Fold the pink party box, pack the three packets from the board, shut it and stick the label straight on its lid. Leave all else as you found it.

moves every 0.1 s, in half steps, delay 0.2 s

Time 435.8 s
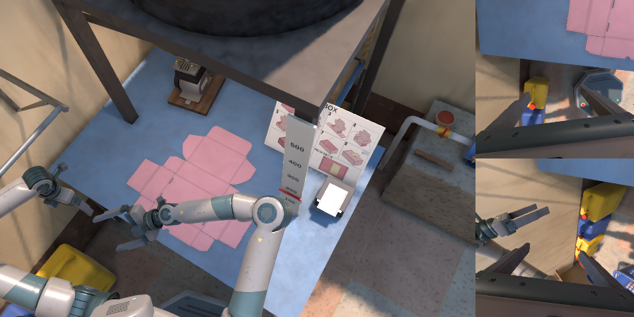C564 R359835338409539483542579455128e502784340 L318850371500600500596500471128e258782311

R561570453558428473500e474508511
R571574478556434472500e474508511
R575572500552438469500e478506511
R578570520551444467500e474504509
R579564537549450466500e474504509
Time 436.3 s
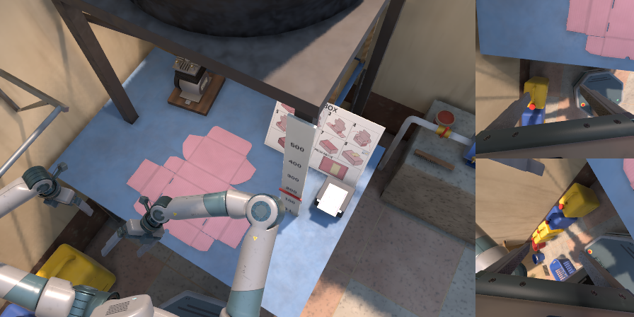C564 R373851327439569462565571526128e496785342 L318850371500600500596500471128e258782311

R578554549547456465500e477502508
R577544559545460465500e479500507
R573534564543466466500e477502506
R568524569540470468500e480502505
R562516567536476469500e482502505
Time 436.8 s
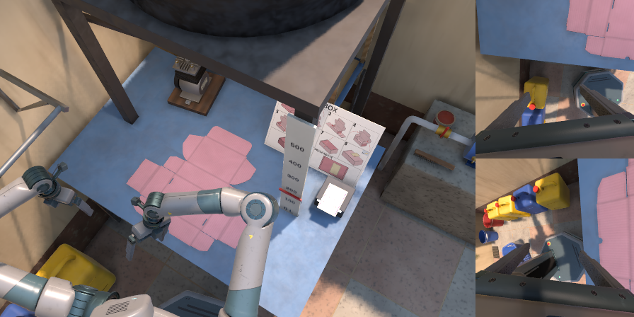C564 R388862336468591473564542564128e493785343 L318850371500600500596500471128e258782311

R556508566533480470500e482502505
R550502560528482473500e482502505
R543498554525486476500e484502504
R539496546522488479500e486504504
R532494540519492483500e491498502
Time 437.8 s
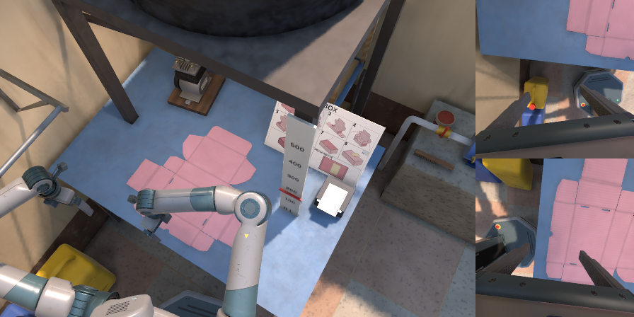C564 R406864359502600505552495585128e488786344 L318850371500600500596500471128e258782311

hold
hold
hold
hold
R502496494
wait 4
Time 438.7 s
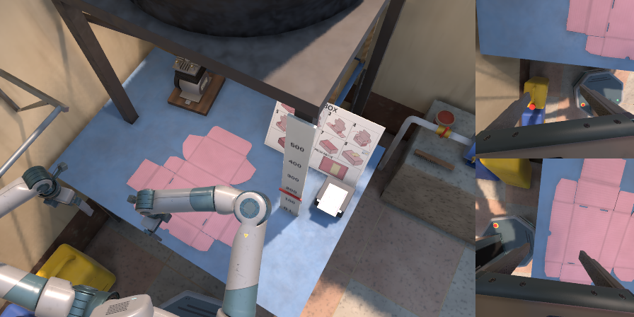C564 R406864359504600506551493585128e488786344 L318850371500600500596500471128e258782311

hold
L499498498
L496500499501498498500
L494502500501496496500
L492504500501494496500
L489508501499492496500
L489510503500490494500e485538500
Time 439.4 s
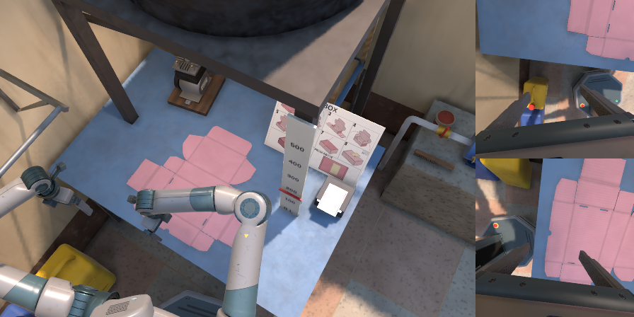C564 R406864359503600505552494585128e488786344 L317851371502600500596498473128e257784310

L488512505500490494500e482546499
L488514505500490492500e481556501
L486518506500488492500e481560501
L490522507498488491500e482564505
L493526510498488491500e485568510
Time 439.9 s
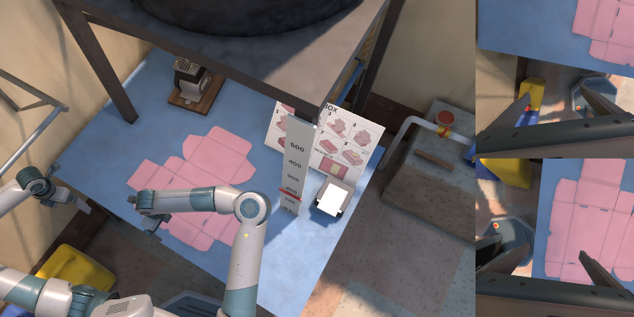C564 R406864359503600505552494585128e488786344 L315854372507600500598493480128e254791309

L497528512496490491500e487570515
L500530515497490489500e489580518
L506532516497490489500e495580526
L513534520496492491500e498588535
L522534525496492491500e504586545
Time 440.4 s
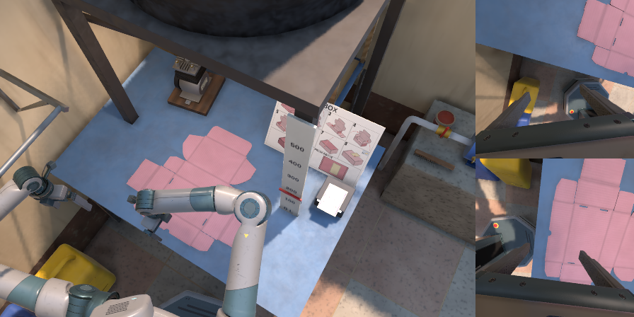C564 R406864359503600506552494585128e488786344 L313860376516599499598484489128e250809311

L530532527496494491500
L537530531496496493500e517582559
L545528533495498495500e525580567
L554524536495500495500e533574574
R501500498 L562520538497502497500e542562580
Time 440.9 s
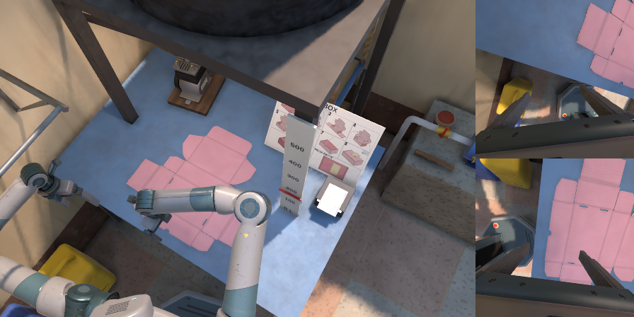C564 R406864359503600506552493585128e488785345 L320868382522597496597477494128e253826322

L566514539496504499500e549552584
L574508541498506501500e557542591
L585504545498508501500e565530595
L608506545498512499500e574524600
L629508545499518496500e589522606
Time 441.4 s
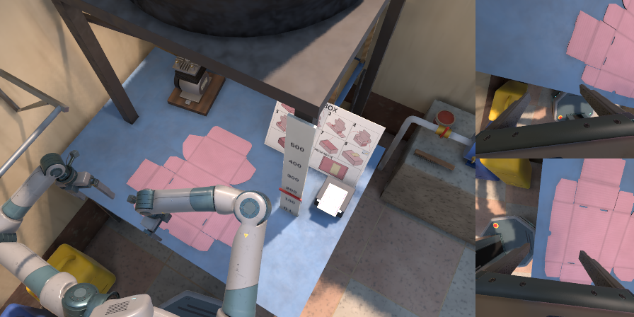C564 R406864359504600506552493585128e487786344 L334871391523597492597476491128e263837340

L642508540499522496500e597510606
L648504535499522496500e602502602
L648498529501522498500e606486596
L643494522504522501500e608480589
L636490518505522505500e606468580
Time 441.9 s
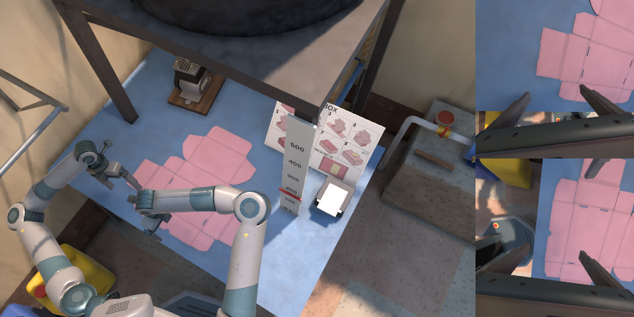C564 R406864359504600505552493585128e487785344 L363873400524596487594474478128e284839362

L629486514507520506500e607462572
L620484509508518508500e603456562
L610482506508518508500e597454552
L601482503509516511500e595448546
Re498504501 L593480503509516511500e591446538
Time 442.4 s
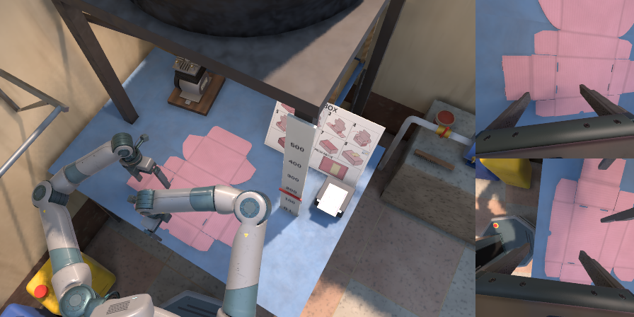C564 R406864359504600505552494585128e487785345 L390871404516598488591480463128e306830378

L583482501511514511500e583446530
L575482500511512511500e580452525
L565484499512510510500e572452518
L554484499510508509500e563460514
L546486498510506509500e554464509
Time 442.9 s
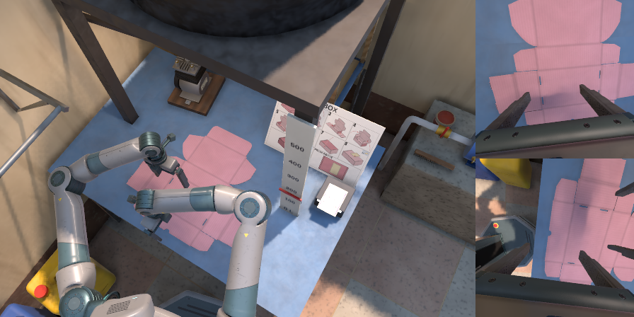C564 R406864359504600506552493585128e487785345 L408867405507600493588491453128e324819384

L537486500509506507500e548468507
L531488500507504506500e538472505
L523490498505504504500
L517492499505502504500
hold
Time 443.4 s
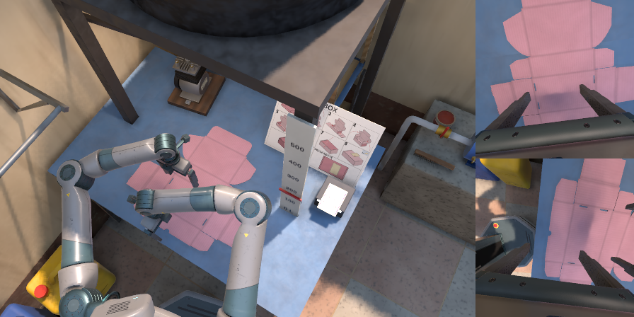C564 R406864359504600505552493585128e487785345 L416865405501600499586498449128e334812386

hold
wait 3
L501498496
L502496494
hold
hold
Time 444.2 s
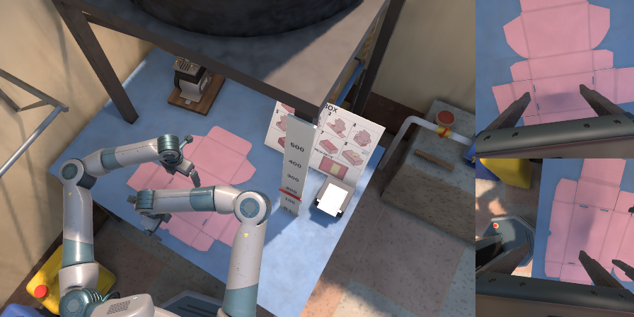C564 R406864359503600505552494585128e487785345 L417865405500600500586500448128e335811386

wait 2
L501500498
R502500499e501502502 Le502496501
Re501498504 Le502492501
Re500494508 Le501488502
R501500496e499490510 Le501488502
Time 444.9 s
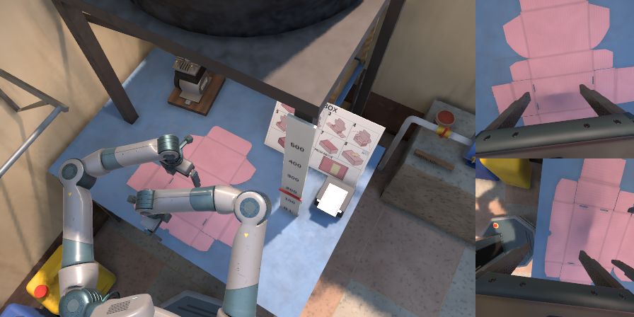C564 R406864359504600505552493585128e487785345 L417865405500600500586500448128e335810386

Re499488510 Le501486502
Re499486510 L501500498e501484502
Re499484510 Le501482502
Re499484512 Le501482502
Re497482512 Le499480502
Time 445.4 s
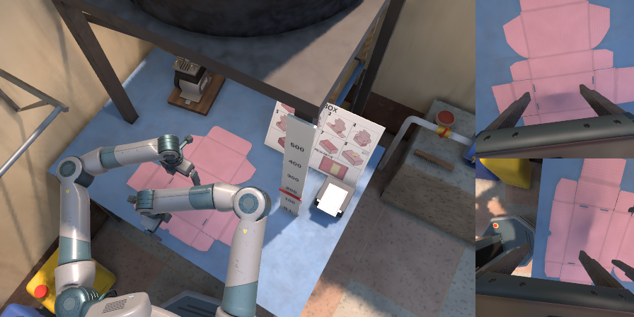C564 R406864359504600505551494585128e487781347 L417865405500600500586500448128e334806386

Re497482512 Le501478502
Re497482512 Le501478502
Re497482510 Le502478501
R501498498e497484510 Le502480501
Re498486508 Le502484501
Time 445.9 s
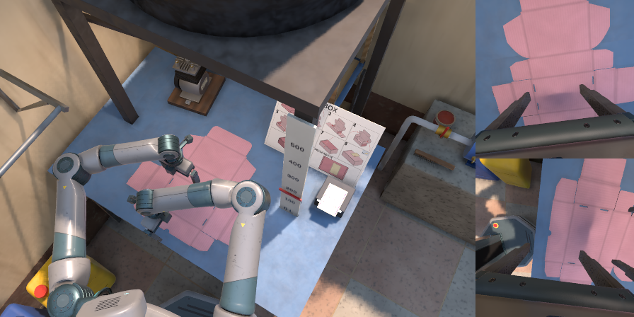C564 R406864359504600505551493585128e486778348 L417865405500600500586500448128e334802387

R501496498e498490506 L501496498e502486501
Re499492504 Le504490501
Re499494504 Le504492501
hold
hold
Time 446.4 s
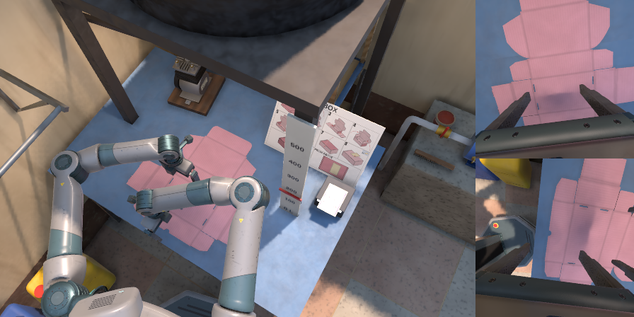C564 R406864359504600505552493585128e485774350 L417865405500600500586500448128e334798387

hold
hold
R504544499502502501460 L502542499500502500472
R506584500502502499460 L505582497
R506584500502500499460 L505584497
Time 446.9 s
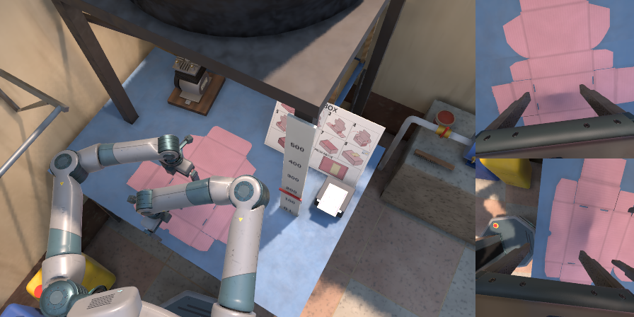C564 R406865360503600506552493585111e485774350 L417866405500600500586500448124e334798387

R502546501502500501476 L504546499
hold
hold
hold
hold
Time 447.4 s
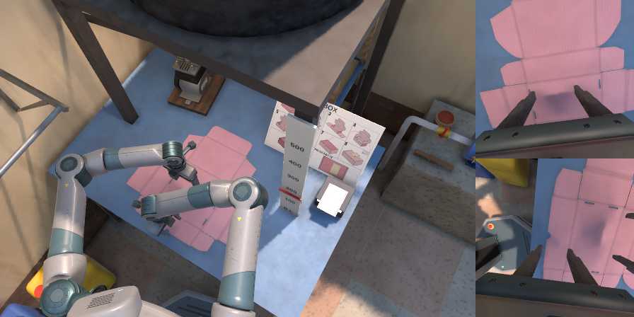C564 R407876360504600507552492585064e484781352 L417877405500600500585500448100e335805386

hold
hold
R501518498 L501518498
R501538498 L501538498
R501556498498500499500 L501556498499500502500
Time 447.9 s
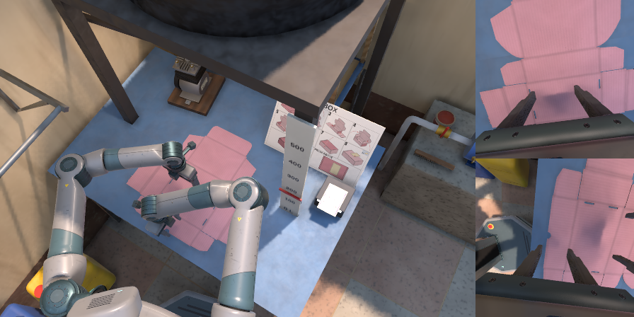C564 R407877360504600507552492585064e484782352 L417877405500600500585500448100e334805386

R500556500 L500556500e509528498
R502544499 L501546498e509524498
R501528496 L499534496e501514498
R501514496 L500530494e501516498
L499532496
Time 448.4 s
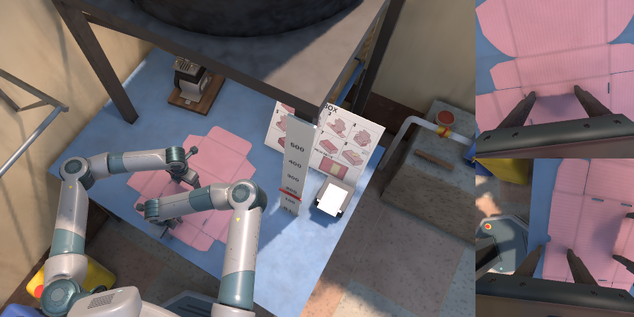C564 R407887360504600506552493585064e483789353 L417888405499600499585500448100e335810386

L499532496
hold
hold
hold
hold
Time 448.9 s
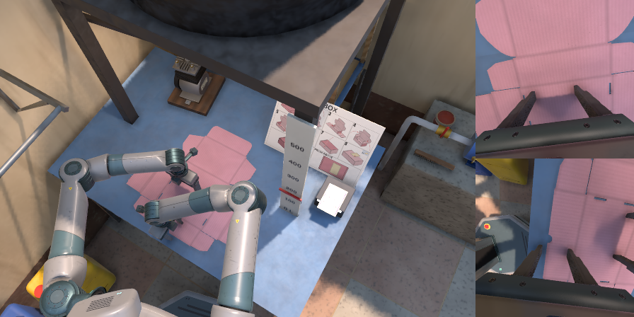C564 R407888359504600506552493585064e483790353 L417889405500600500585500448100e335811386

R501498502
R503498505
hold
hold
hold
R505502504
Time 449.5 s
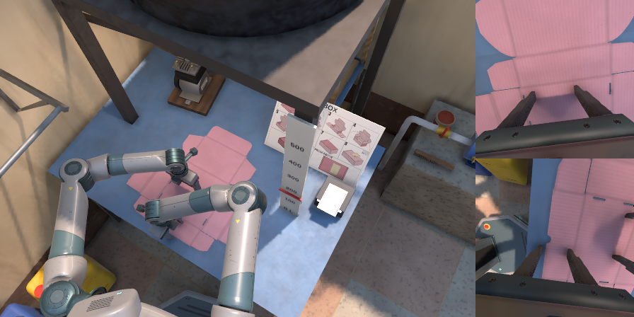C564 R407888360504600506552493585064e483790353 L417889405500600500585500448100e335811386

R508504508
R511506513499500502500
R512502516
R512498516 L498530493
R510494515
R512488516
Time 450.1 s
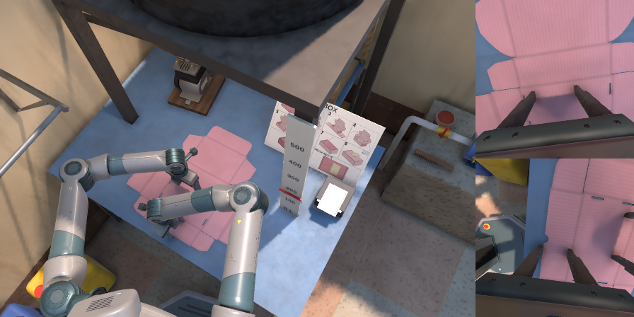C564 R408889362503600505552494585064e485791352 L417889405500600500585500448100e335811386

R514480518
R513476520
R511474520505500497507
R512472522
R514470525
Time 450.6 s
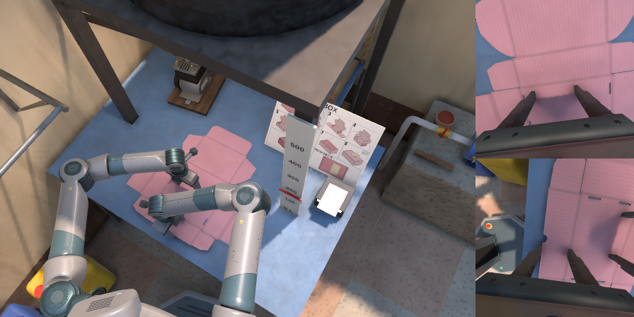C564 R409886362502600503551496586067e487789352 L417889405501600501585500448100e335811386

R515468527
R515470527
R507482512
R497500497e491492502 L496530493
R488526482e480506505 L498530493
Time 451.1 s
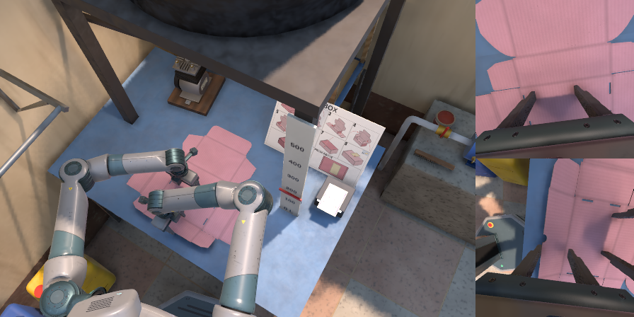C564 R410880364502600503551496586068e488786352 L417889405501600501585500448100e335811386

R484542475e477516506 L497530495
R486546475
R495538488
R501524498
hold
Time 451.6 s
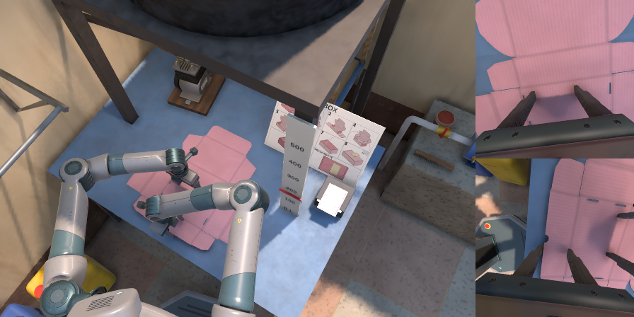C564 R408886361504600506552493585064e484788353 L417889405500600500585500448100e335811386

hold
hold
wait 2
R508498508
R516494517
R519480522
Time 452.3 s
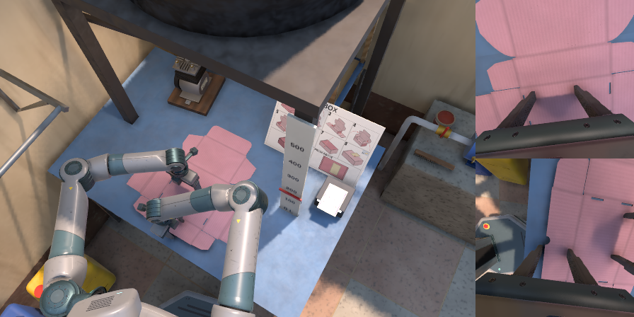C564 R408888361504600506552493585064e484789353 L417889405500600500585500448100e335811386

R515466521499498502500
R520454526
R522452531
R526456534
R525462536503502497490
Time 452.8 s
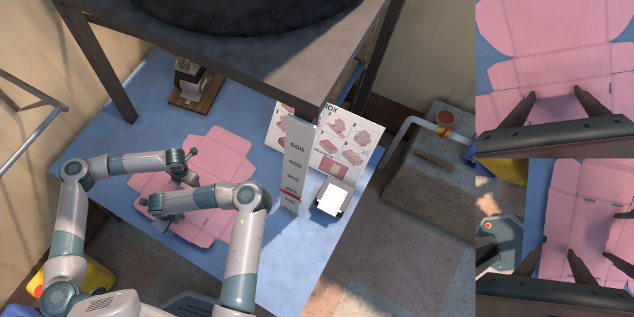C564 R410881365502600504551495586066e488786351 L417889405500600500586500448100e335811386

R528470539
R531476544504500499489
R537484546511500511500
R544488544518498526487
R555498542523498536500
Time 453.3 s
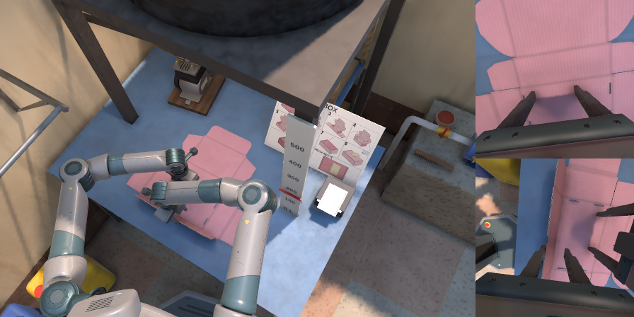C564 R414875371502600505551495586049e491782350 L417889405500600500586500448100e336811386

R563510541525498538500
R565526541525498538500e633554442
R559540540524496534500
R547548532518498526500
R533550524512498518500
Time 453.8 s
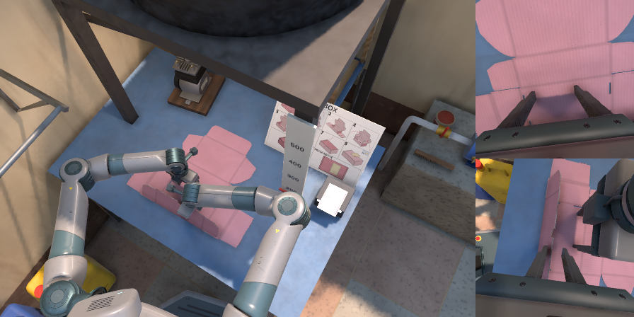C564 R426877381474594522551494586036e520790340 L417889405500600500586500448100e335811386

R526552518506500508500
R525556515
R522550510
hold
hold
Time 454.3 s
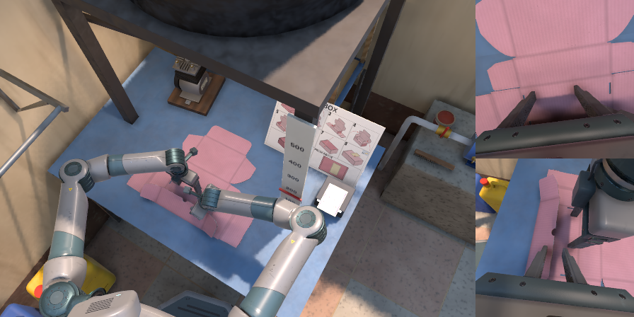C564 R428880383462589526551496586038e529798335 L417889405501600501586500448100e336811386

R519538505
R516520500
R509488490501500490500
R502470480497500482500
R490456468492500477500
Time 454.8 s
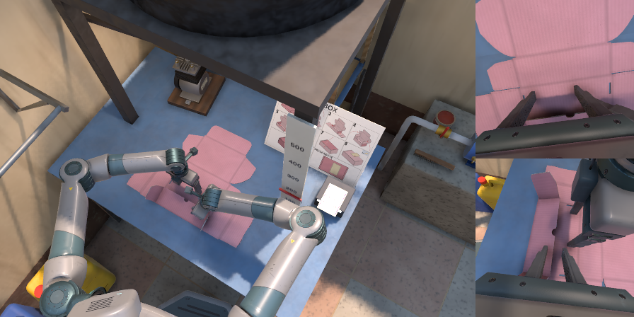C564 R429882384464589526551496586037e528799335 L417889405500600500586500448100e336811386

R478454459487502471500e433428539
R472456451485502471500e422424540
R480452447485502473500
R495446445486500477504
R522452460489500487500
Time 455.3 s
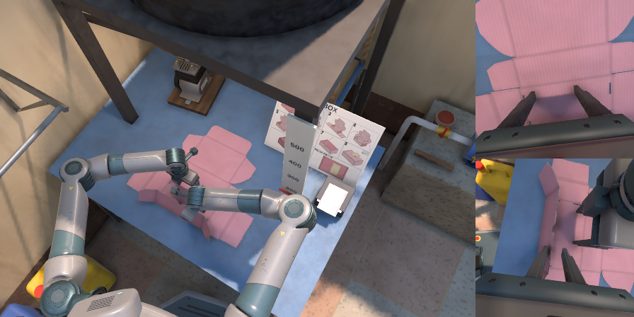C564 R425873375482596519551493585036e517785341 L417889405500600500586500448100e335811386

R545466480491500493510
R566482502492500500500
R574492517493500502500
R580500535494500500500
R582504548492500498506
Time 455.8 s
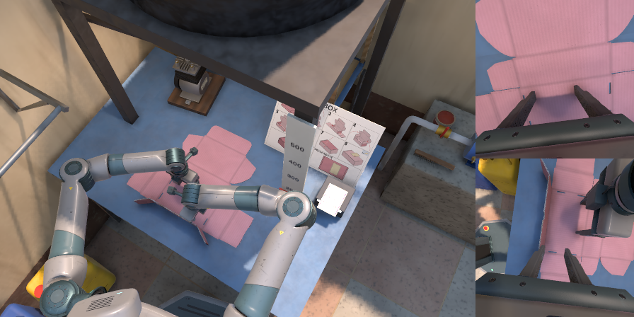C564 R434865371487598513551496586050e521778338 L417889405500600500586500448100e335811386

R584508563493500496500
R584512571493500496500e517512490 L497526495
R580516579493500494500 L497498495499500502500
R578518586493500494500 L491472489502498501500
R569522594491500493500 L469466469512498493500
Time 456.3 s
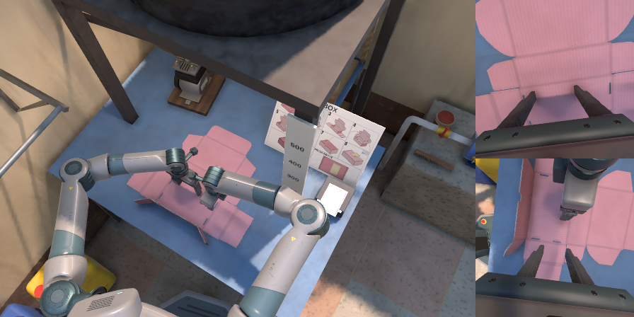C564 R450867383488599507551500586056e528781334 L417889405500600500586500448100e335811386

R564522599491500493540 L445468445525500486504
R556526605490500493540 L424486424533500480500
R550530610490500493540 L420498421535500479500
R549536607490500493522 L442508440523500484500
R545540598491500493500 L470516465
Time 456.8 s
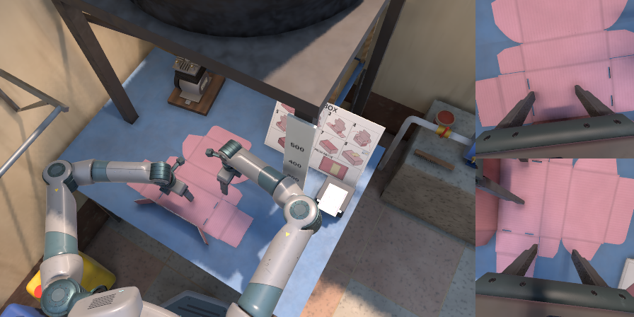C564 R466873407493600498551505586097e520788340 L406885394509598517586501449104e315810381

R537544581495500495500 L491520487
R532548563 L500524494
R522550546 L499528496
R516548532 L499530496
R509542519 L499530498
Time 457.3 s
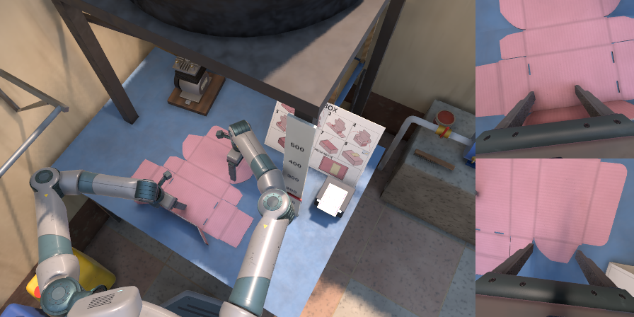C564 R474882424495600493551509586110e502799348 L402888390513597522586500449104e309813378

R506530510
R501518504
hold
R500502500
hold
